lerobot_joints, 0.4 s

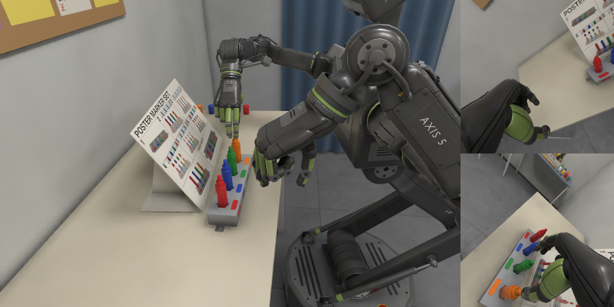R joints 102 30 -80 103 106 -65 -7, 419 18 190, 3 1 -100, 16 99 1, 75, tips 15 3 124, 23 92 126, 6 93 125, -10 40 66, -22 39 60. L joints 131 88 -80 108 98 -103 18, 340 431 300, 0 -1 -100, -100 9 0, 27, tips 15 -17 125, 15 -75 125, 6 -44 74, -10 -41 66, -21 -39 59. Torso joints 276. Base. Camera 399 817 599, 5 -85 -53, -100 0 -8
{"right_j1.pos": 101.6, "right_j2.pos": 30.1, "right_j3.pos": -80.2, "right_j4.pos": 102.5, "right_j5.pos": 106.5, "right_j6.pos": -65.0, "right_j7.pos": -7.0, "right_grip.pos": 78, "right_thumb_x.pos": 15.1, "right_thumb_y.pos": 2.8, "right_thumb_z.pos": 124.4, "right_index_x.pos": 23.4, "right_index_y.pos": 91.9, "right_index_z.pos": 125.8, "right_middle_x.pos": 6.0, "right_middle_y.pos": 93.2, "right_middle_z.pos": 125.2, "right_ring_x.pos": -10.2, "right_ring_y.pos": 40.2, "right_ring_z.pos": 66.0, "right_little_x.pos": -21.6, "right_little_y.pos": 39.1, "right_little_z.pos": 59.8, "left_j1.pos": 131.0, "left_j2.pos": 87.9, "left_j3.pos": -79.8, "left_j4.pos": 108.2, "left_j5.pos": 97.7, "left_j6.pos": -102.6, "left_j7.pos": 17.7, "left_grip.pos": 28, "left_thumb_x.pos": 15.2, "left_thumb_y.pos": -17.3, "left_thumb_z.pos": 124.9, "left_index_x.pos": 15.4, "left_index_y.pos": -75.4, "left_index_z.pos": 125.5, "left_middle_x.pos": 6.1, "left_middle_y.pos": -43.9, "left_middle_z.pos": 74.2, "left_ring_x.pos": -9.9, "left_ring_y.pos": -40.6, "left_ring_z.pos": 65.7, "left_little_x.pos": -21.1, "left_little_y.pos": -38.9, "left_little_z.pos": 59.3, "t1.pos": 276.3, "forward.pos": 0.0, "left.pos": 0.0, "turn_left.pos": 0.0}

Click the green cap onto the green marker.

{"right_j1.pos": 97.0, "right_j2.pos": 47.5, "right_j3.pos": -79.6, "right_j4.pos": 118.5, "right_j5.pos": 109.4, "right_j6.pos": -64.4, "right_j7.pos": -13.9, "right_grip.pos": 51, "right_thumb_x.pos": 15.0, "right_thumb_y.pos": 14.1, "right_thumb_z.pos": 124.3, "right_index_x.pos": 23.4, "right_index_y.pos": 77.6, "right_index_z.pos": 125.5, "right_middle_x.pos": 6.0, "right_middle_y.pos": 77.7, "right_middle_z.pos": 125.2, "right_ring_x.pos": -10.2, "right_ring_y.pos": 40.1, "right_ring_z.pos": 66.0, "right_little_x.pos": -21.4, "right_little_y.pos": 39.2, "right_little_z.pos": 59.8, "left_j1.pos": 131.0, "left_j2.pos": 87.9, "left_j3.pos": -79.8, "left_j4.pos": 108.1, "left_j5.pos": 97.7, "left_j6.pos": -102.6, "left_j7.pos": 17.6, "left_grip.pos": 28, "left_thumb_x.pos": 15.3, "left_thumb_y.pos": -17.4, "left_thumb_z.pos": 124.9, "left_index_x.pos": 15.3, "left_index_y.pos": -76.0, "left_index_z.pos": 125.4, "left_middle_x.pos": 6.0, "left_middle_y.pos": -44.0, "left_middle_z.pos": 74.4, "left_ring_x.pos": -10.1, "left_ring_y.pos": -40.6, "left_ring_z.pos": 65.4, "left_little_x.pos": -20.8, "left_little_y.pos": -38.8, "left_little_z.pos": 59.4, "t1.pos": 275.9, "forward.pos": 0.0, "left.pos": 0.0, "turn_left.pos": 0.0}
